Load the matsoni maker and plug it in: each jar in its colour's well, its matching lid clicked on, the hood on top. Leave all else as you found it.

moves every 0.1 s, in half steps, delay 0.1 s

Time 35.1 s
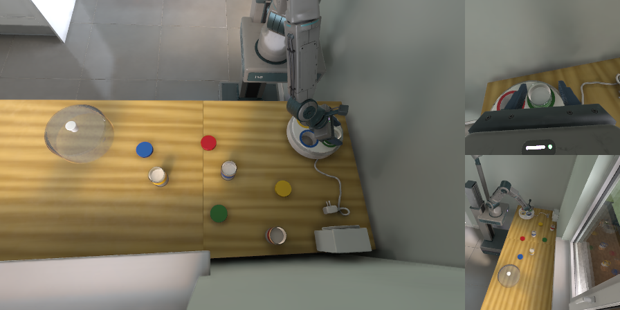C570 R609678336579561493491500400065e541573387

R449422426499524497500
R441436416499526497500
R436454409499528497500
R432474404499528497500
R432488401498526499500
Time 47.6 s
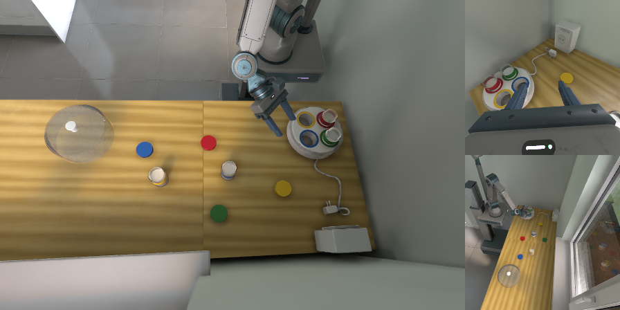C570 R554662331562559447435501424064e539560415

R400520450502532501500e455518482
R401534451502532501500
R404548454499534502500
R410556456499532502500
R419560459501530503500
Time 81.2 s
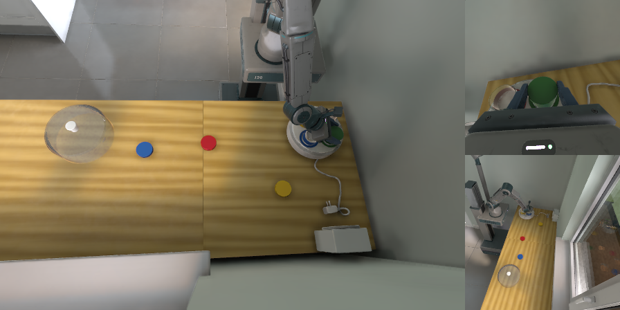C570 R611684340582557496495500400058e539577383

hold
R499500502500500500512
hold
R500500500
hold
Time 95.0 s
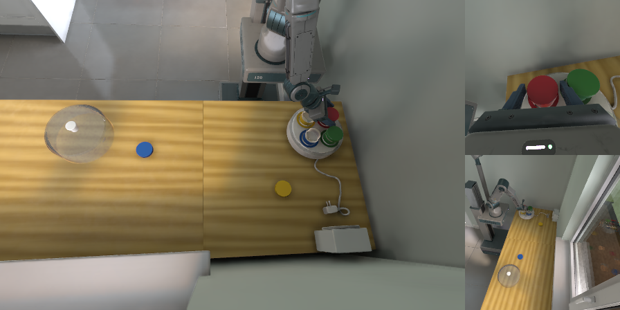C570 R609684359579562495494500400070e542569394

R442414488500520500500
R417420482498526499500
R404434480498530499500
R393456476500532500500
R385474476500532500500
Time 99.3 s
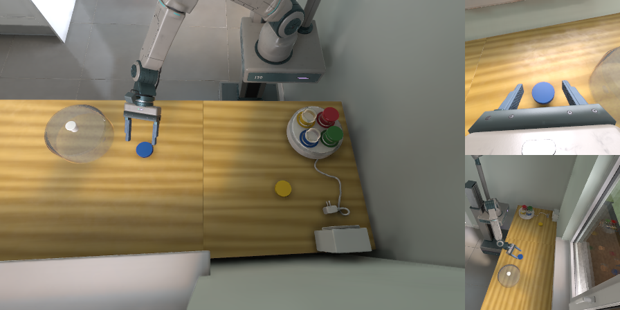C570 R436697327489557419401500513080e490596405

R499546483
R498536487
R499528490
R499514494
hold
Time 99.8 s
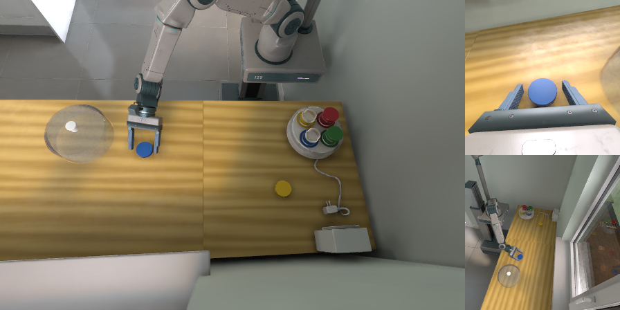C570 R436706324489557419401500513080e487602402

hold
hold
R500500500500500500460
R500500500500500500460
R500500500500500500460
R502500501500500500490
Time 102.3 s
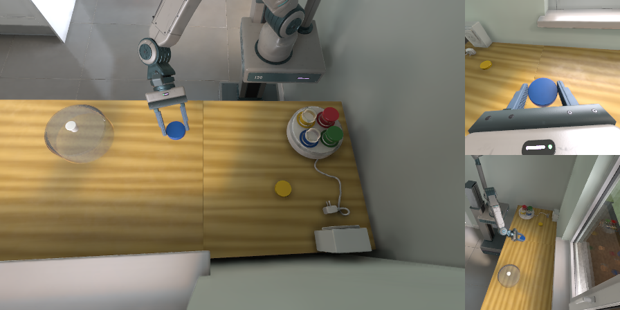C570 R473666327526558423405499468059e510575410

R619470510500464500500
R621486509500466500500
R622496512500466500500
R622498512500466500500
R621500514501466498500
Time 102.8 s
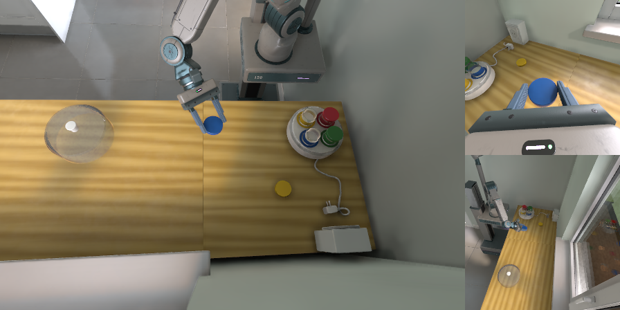C570 R507660329550558436421499438059e523567413

R621500514501468498500
R621500514500468500500
R621500514500468500500
R619500513500466500500
R619500513500466500500
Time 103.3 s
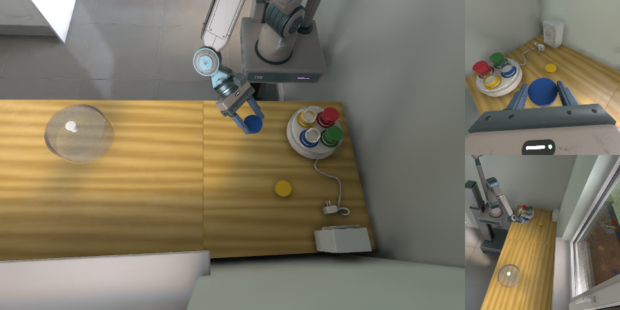C570 R538660332566558453442500418059e532564412

R621502514500468500500
R620504515500468500500e519498493
R615512515501468498500
R611522515501466498500
R609540514500466500500
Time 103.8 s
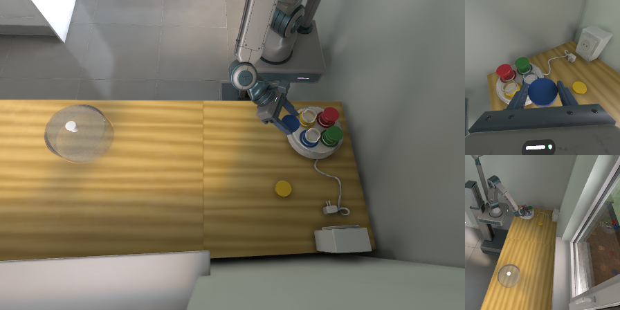C570 R568663336578558474469500405059e537564408

R605554513500468500500
R591562512500470500500
R578562511500474500500
R552554507500482500500
R526542504
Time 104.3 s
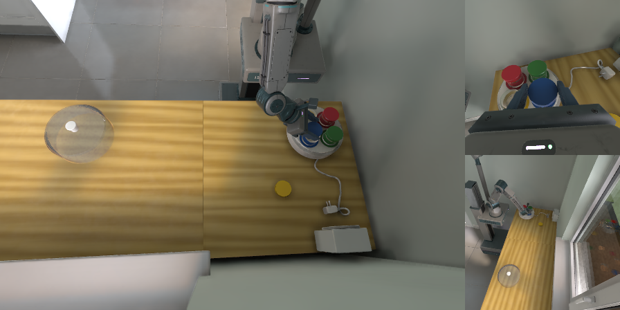C570 R589676338581558494492500400059e536570395

R506524501500498500500
hold
hold
hold
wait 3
R500506500
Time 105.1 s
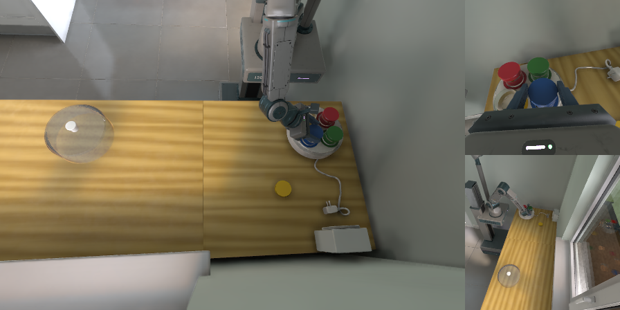C570 R591680338581558495494500400059e534573390

R501512498
R501514498
R500514500
R500512500
R500510500
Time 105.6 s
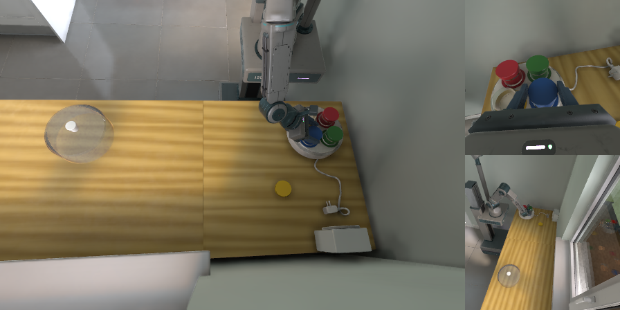C570 R591683338581558495494500400059e533575388

R500512500
hold
hold
R500520500
R500526500
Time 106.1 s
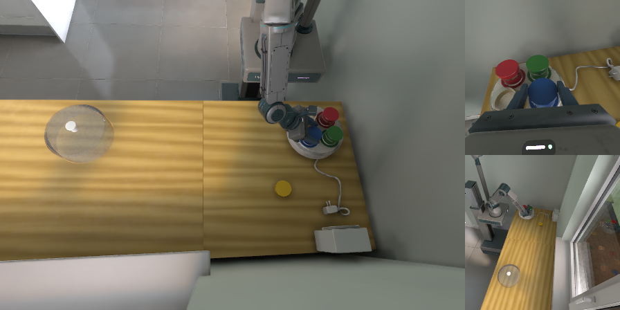C570 R591683338582557495494500400059e533576387

R500526500
hold
hold
hold
R500518500
R500524500
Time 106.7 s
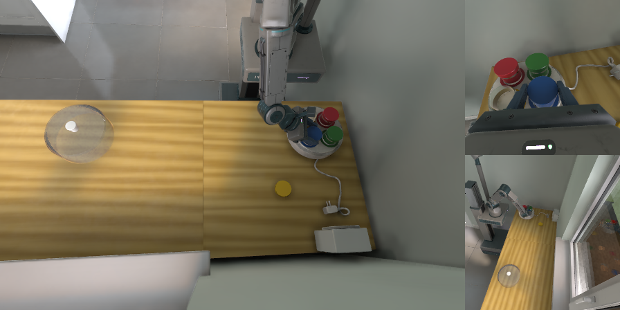C570 R591685338582557495494500400059e532577386

R500526500
R500526500
hold
hold
hold
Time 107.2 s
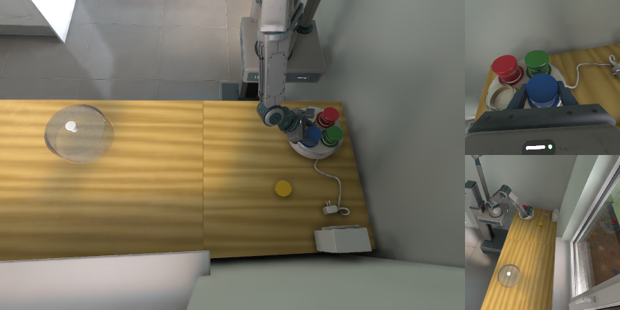C570 R591687338582556495494500400059e531578385

R500512500
R500508500
R500504500
R500500500
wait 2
R500500500500500500510
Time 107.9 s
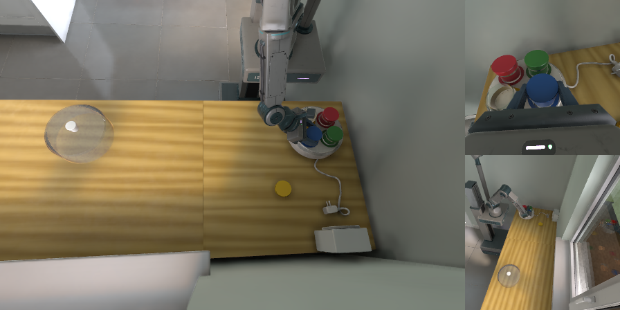C570 R591686338582558495494500400059e532577385

R500500500500500500509
hold
hold
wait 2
R499486502
R497470501
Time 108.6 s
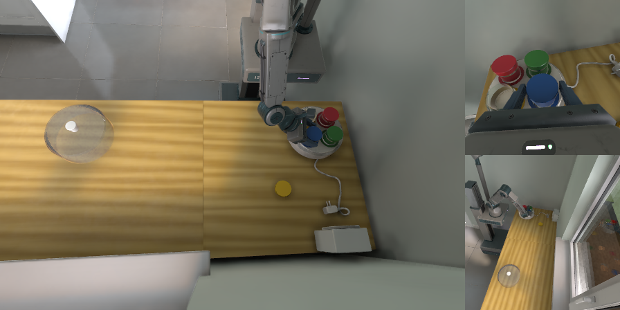C570 R591686338582558495494500400068e532577385

R497464501
R497470501
R499484502
hold
R500500500
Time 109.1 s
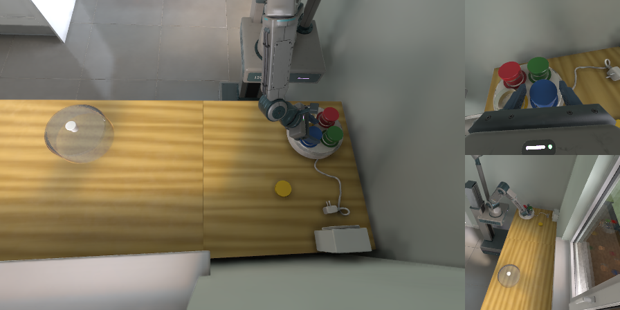C570 R590680339581558495494500400068e535573390

hold
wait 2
R500500500500500500460
R500500500500500500460
R500500500500500500466
hold
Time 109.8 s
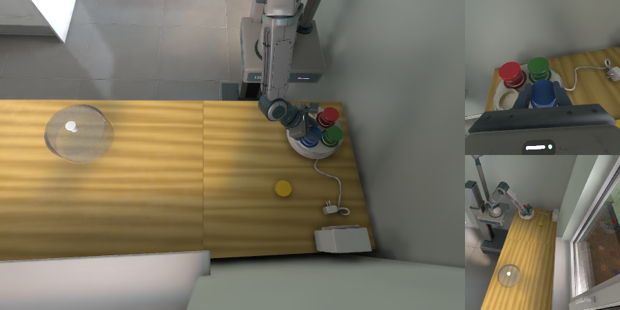C570 R590680339582558495494500400029e534573390

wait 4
R500506500
R500510500
R500518500
R500524500
R500532500501500503500
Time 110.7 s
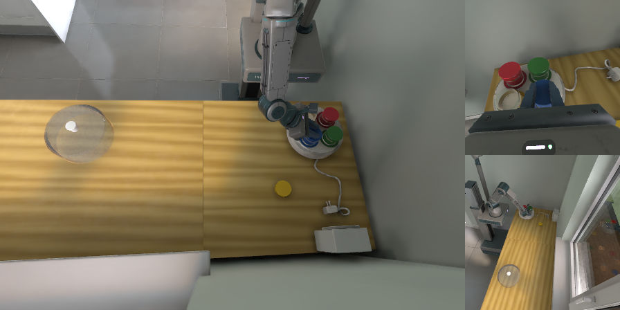C570 R590680339582557495494500400025e534574390

R500536500
R498536499
hold
hold
hold
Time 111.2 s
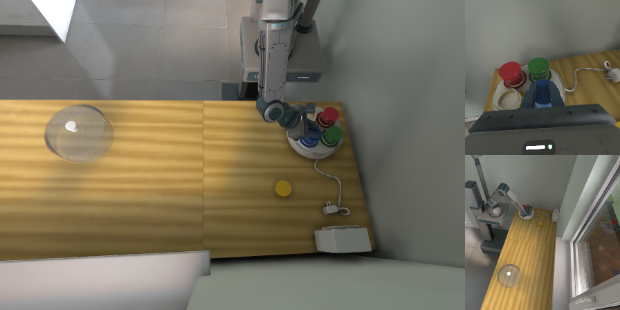C570 R590680339584554495494499400025e532575388

R503526499
R503516499
R503508499
R503502499
R502500501
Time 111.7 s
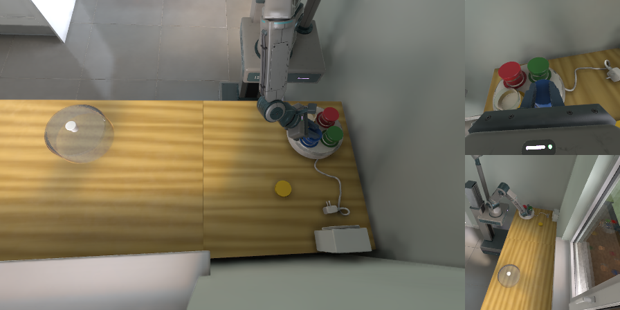C570 R590680338583556495494500400025e533574389

hold
hold
hold
R499472497500500500540
R496442491500502500540
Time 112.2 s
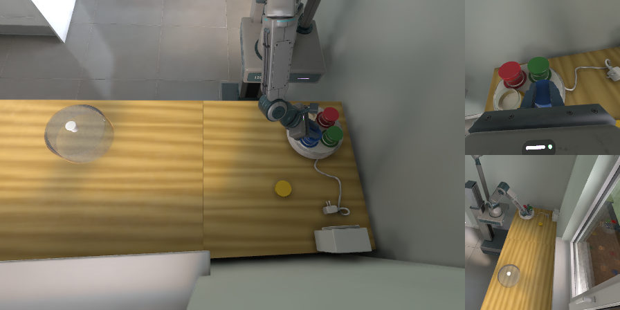C570 R590680339582558495494500400025e534573390

R487422471499508502540
R474420446500516500540
R463436419500522500540
R457456405500524500536
R470480411500528500500
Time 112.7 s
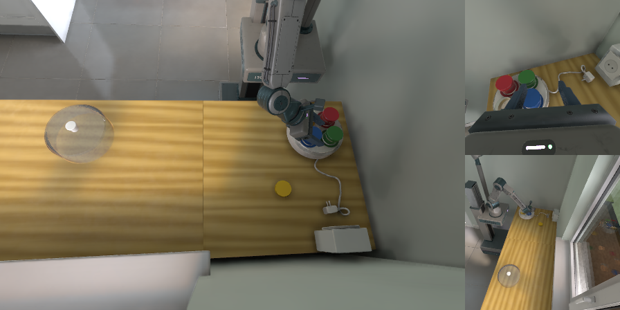C570 R583661323580558484480500402070e539568398

R493494432500532500500
R531506484500536500500
R552516523500536500500
R524540515500534500500e503492514
R475564475500532500500
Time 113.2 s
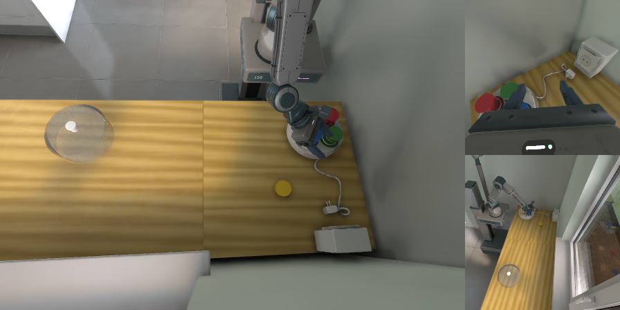C570 R588664318571559461452500412070e542566400

R439578443500530500500
R431574436500526500500
R430570435499524502500
R425572435499524502500
R430570438500524500500
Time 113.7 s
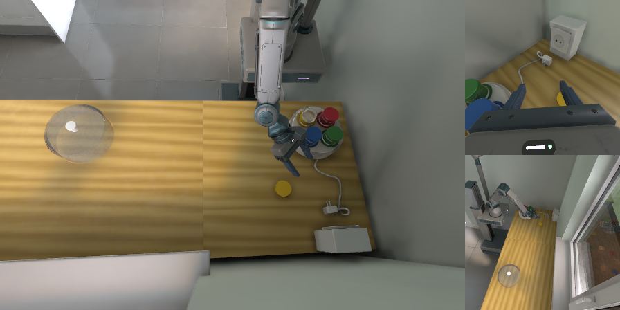C570 R571683303560559446433500426070e530578386

R437562442500522500500
R450546455499516502500
R465532469499512502500
R483514485
R493506496
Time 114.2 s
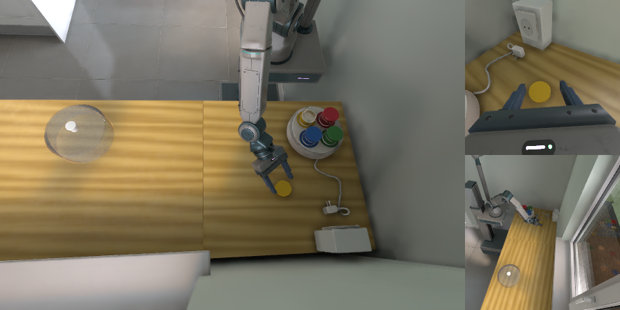C570 R560694293552559439424500435070e524586379

hold
hold
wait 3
R514516500500500500510
R526532500
R531546496
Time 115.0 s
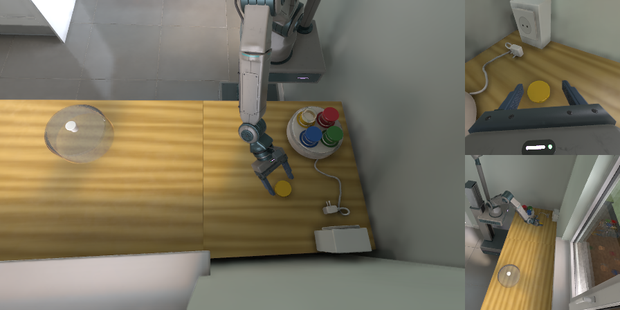C570 R562697293552559439424500435080e524589376

R526546495
R516540493
R509528494
R505514496
R503504499
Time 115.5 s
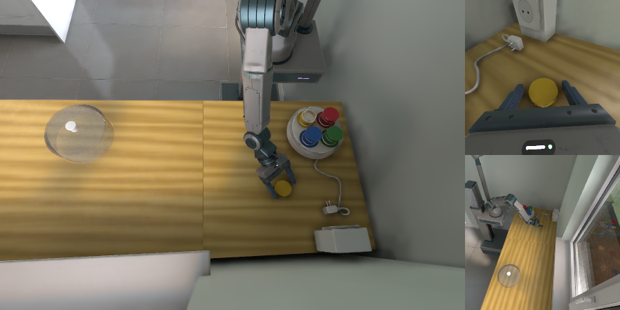C570 R566706291552559439424500435080e525595371

hold
hold
R500500500500500500460
R500500500500500500460
R500500500500500500460
R500500500500500500490
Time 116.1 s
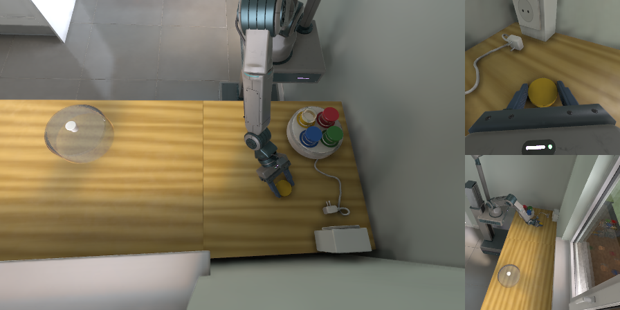C570 R566706291552559439424500435059e525595371

R500500500500500500490
R500500500500500500490
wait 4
R501472503
R504444512500496500500
R513422536500488500500
R521418558500480500500
R529416575501476498500
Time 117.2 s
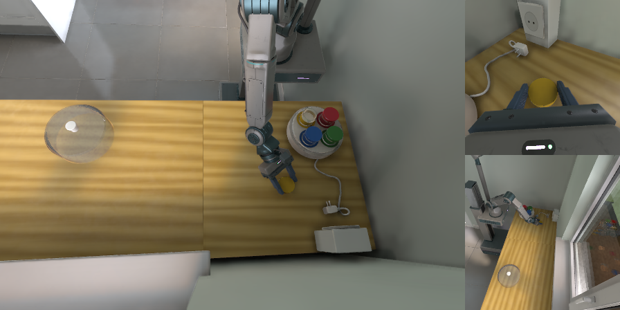C570 R568694296555559441428499431059e527584380

R529418582503474499500
R530420584502472501500
R531420583500470500500
R531418583500470500500
R529420582501470498500
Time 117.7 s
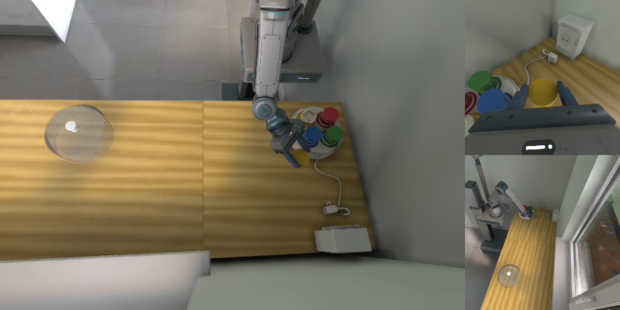C570 R574675314566559454443499418059e534571395

R523430569503468499500
R519446557502464501500
R523478569500464500500
R530510592500468500500
R534540601501472498500
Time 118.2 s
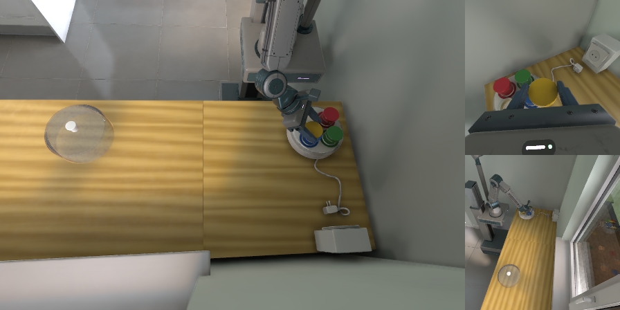C570 R582661334577560476471500404059e543562409

R532556597500472500500
R529566586500474500500e479514477
R524564576500478500500
R514556549500486500500
R507542523502492501500
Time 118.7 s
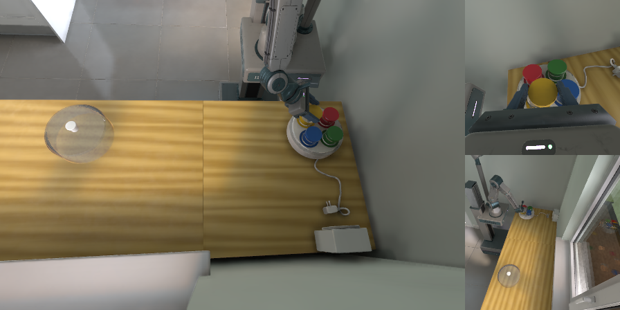C570 R590675357580559494492500400059e538565404

R502524508
hold
hold
hold
R501500498
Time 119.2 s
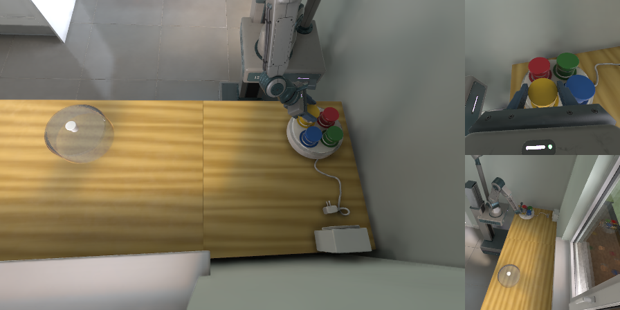C570 R590680359580560496495500400059e537566401

hold
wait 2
R500506500
R500512500
R500514500
R500514500
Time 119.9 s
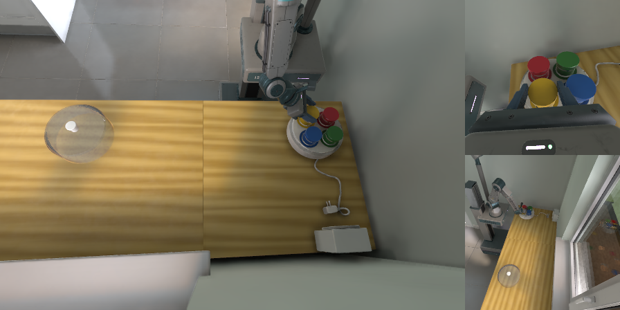C570 R590681359580560496495500400059e536567400

R499514502
R500512500
R500508500500500500500
hold
hold
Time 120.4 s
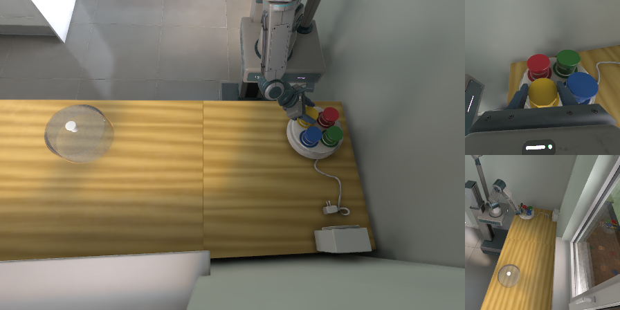C570 R590683359581559496495500400059e535569398

R500514500
R500518500
R498522499
R500522500
R500518500
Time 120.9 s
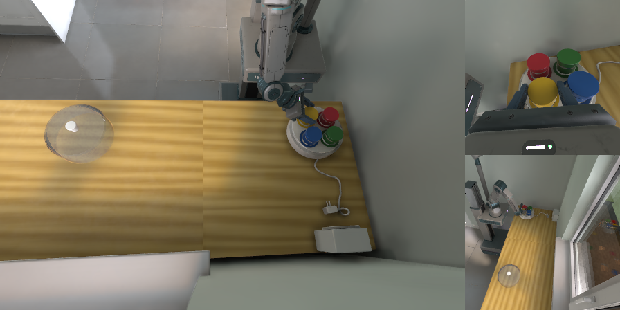C570 R590684359581558496495500400059e533570396

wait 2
R500510500
R500506500
R500502500
R500500500
hold
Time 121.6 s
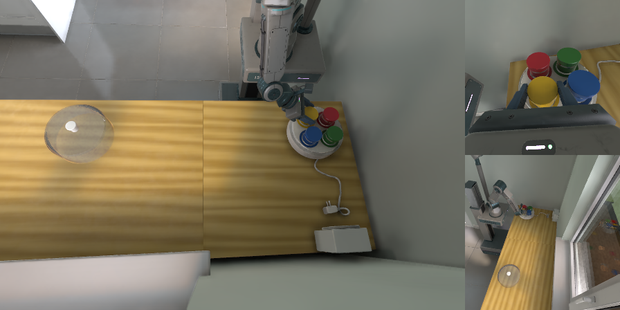C570 R590684359581559496495500400059e534570397

hold
R500500500500500500510
R500500500500500500509
hold
hold
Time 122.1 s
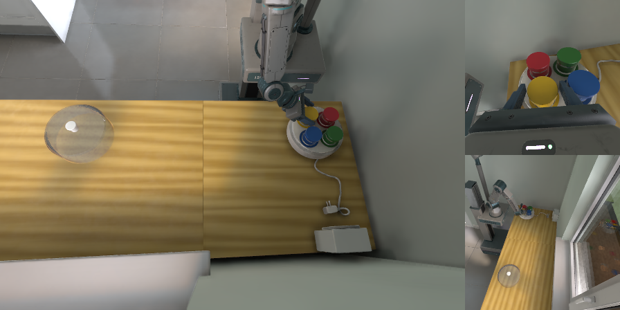C570 R590684359580559496495500400068e534570397

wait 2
R498488499
R497478501
R497476501
R497482501
R498488499
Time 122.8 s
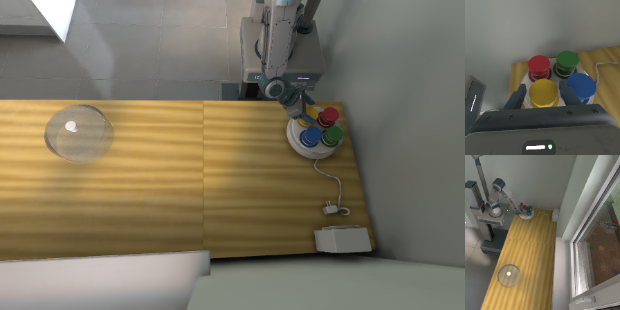C570 R590680359580559496495500400068e536567400

hold
hold
hold
R500502500500500500460
R500500500500500500460
R500500500500500500460
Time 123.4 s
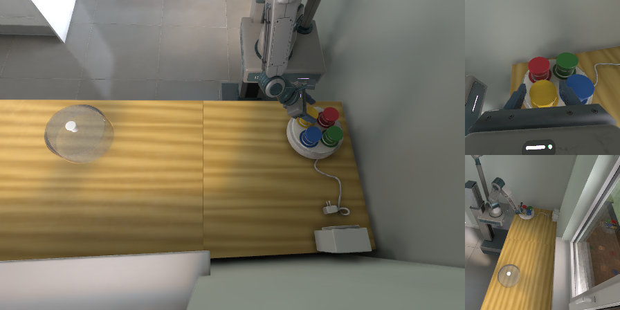C570 R589679359580559496495500400068e537567401

R500500500500500500488
hold
hold
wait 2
R500504500
R500510500
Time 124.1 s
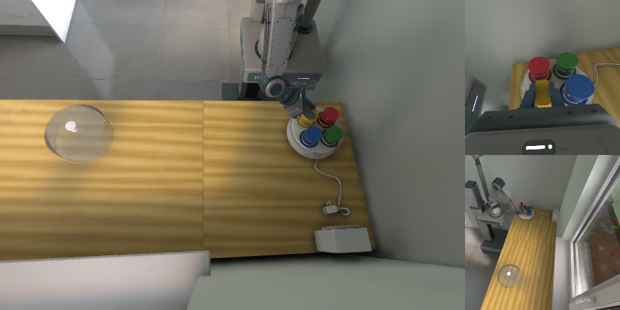C570 R590680359580559496495500400026e537567401

R500516500
R498522499
R498528499
R501532498
R501534498
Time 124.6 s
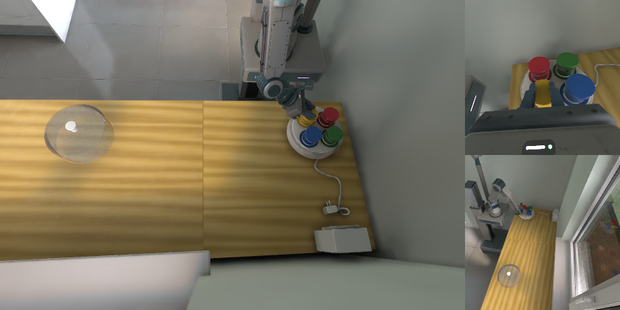C570 R589680359582557496495500400026e534568399

hold
hold
R502502497500500500500
hold
hold
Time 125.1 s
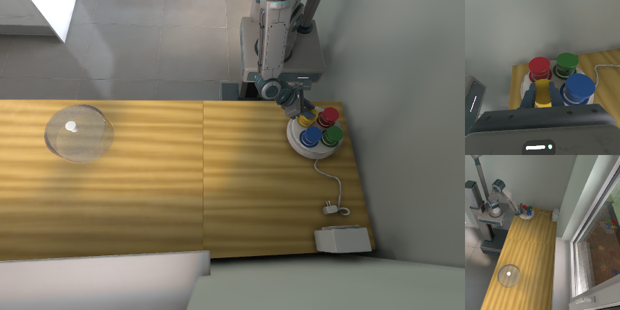C570 R589680358584554495495499400026e533569399

hold
hold
R498502499
R498500499
R500498500
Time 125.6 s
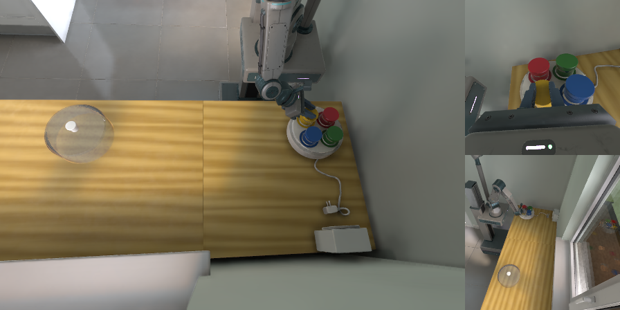C570 R589680359583555495495500400026e534568399

R500498500500500504500
R500500500500500507500
R500500500502500508500
R499502502501500506500
hold
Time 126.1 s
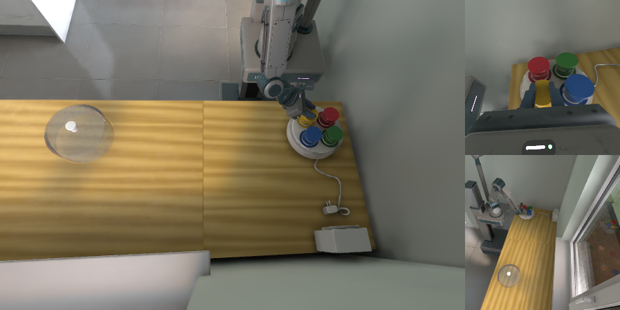C570 R589680358581559496495500400026e536567401

hold
hold
R498472499502500501534
R493442500502502501500
R469420497499512502500
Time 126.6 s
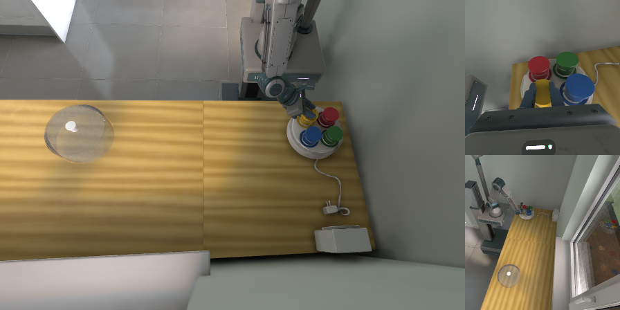C570 R589678358580560496495501400031e538566402

R440418494498522499500
R410436489498528499500
R395458487498530499500
R385480485498530499500
R380492485498530499500
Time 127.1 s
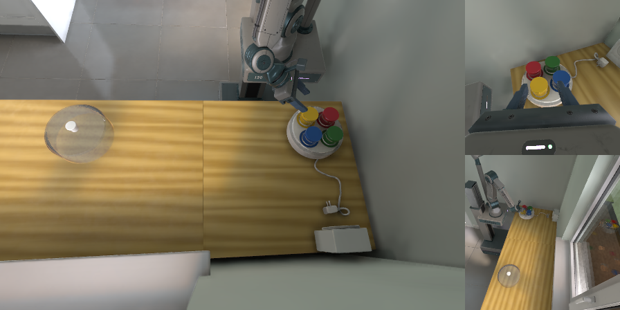C570 R573661357578560480476499403060e546558421

R379498486500530500500
R380498485500530500500
R381500487498530499500
R381500487498530499500
R381500487500530500500
